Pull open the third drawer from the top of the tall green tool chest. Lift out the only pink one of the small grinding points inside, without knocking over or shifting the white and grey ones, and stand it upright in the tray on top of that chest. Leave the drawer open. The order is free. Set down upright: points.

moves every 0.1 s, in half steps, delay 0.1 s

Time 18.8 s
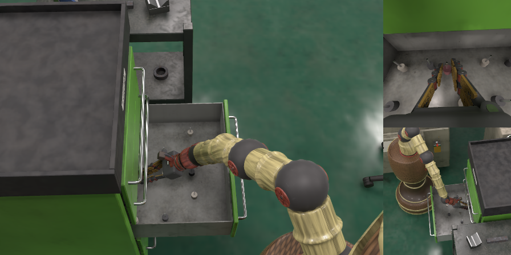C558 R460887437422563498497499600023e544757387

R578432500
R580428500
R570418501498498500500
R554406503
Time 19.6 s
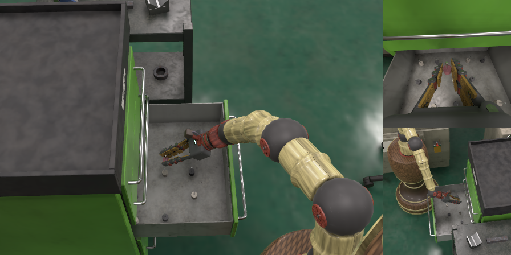C558 R481849439422563498497500600023e559723381

R497386510
R497386510e511436473
R497386508e513442469
R497386508
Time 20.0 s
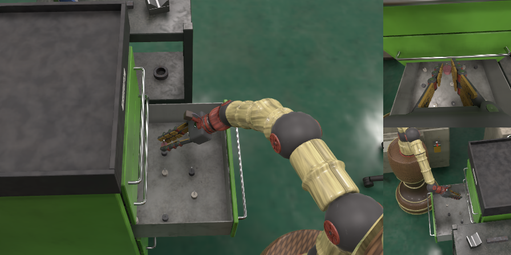C558 R480825441423563497496500600023e562708373

R497388508
R499388508
R497386508
R497386508
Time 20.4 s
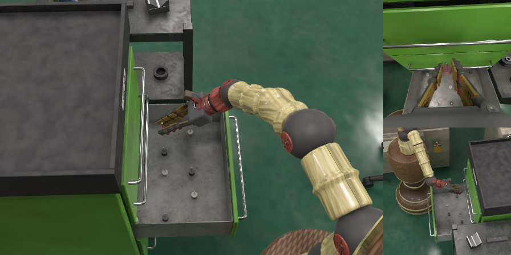C558 R480802443423563497497500600023e565695367

R497386508
R499386508
R499388506
R497388506
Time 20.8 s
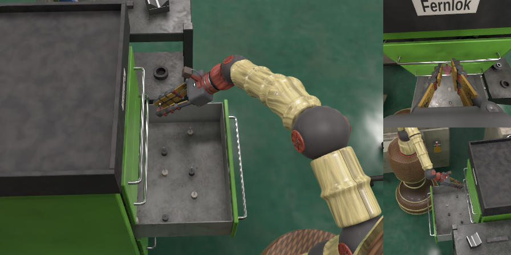C558 R479778445423563497496500600023e567684361

R497388506e506472480
R497388508
R495388508500500502500
R491388507
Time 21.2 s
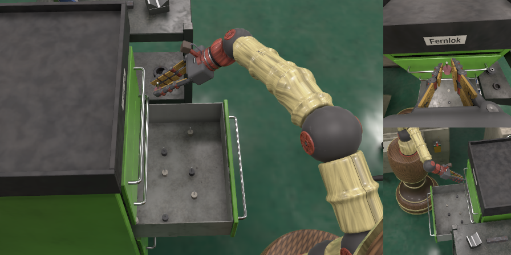C558 R479754447423563497496500600023e569677356

R483390506
R473392507
R457400510
R441410510
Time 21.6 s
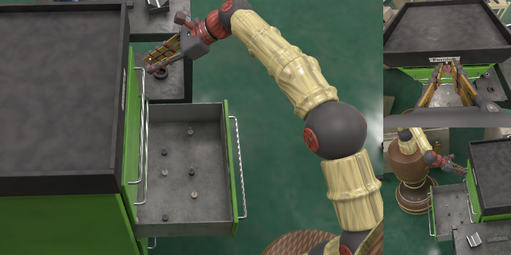C558 R473731449423563497496501600023e567673356

R421434508
R407454507
R397478508
R395494508
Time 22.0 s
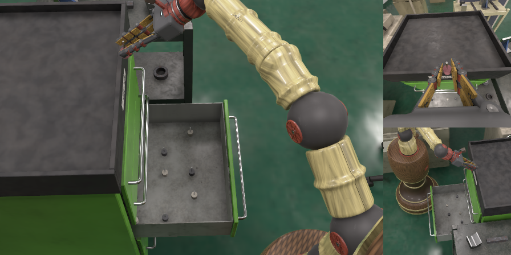C558 R453721452423564496496501600023e558674363

R399512504e442538537
R407524503e445542533
R425540503e453540528
R446550501e461534524
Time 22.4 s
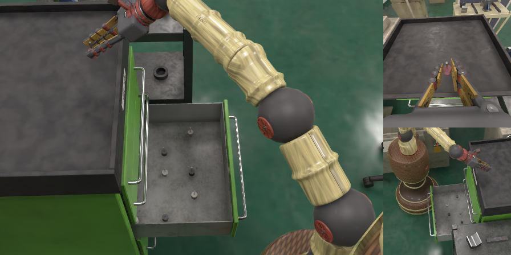C558 R432727453423564496496501600023e547681370

R468558499e474530518
R482556498e481528512
R494548497e487524511
R500538498
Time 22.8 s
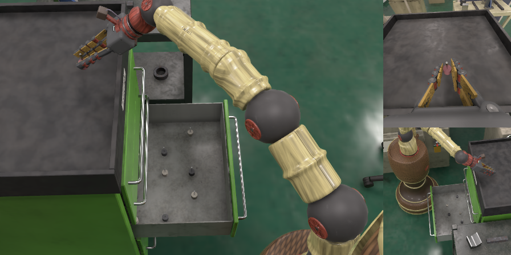C558 R427739453422563497496500600023e544686371

R502526498
R502516498
R500508496
R500500496
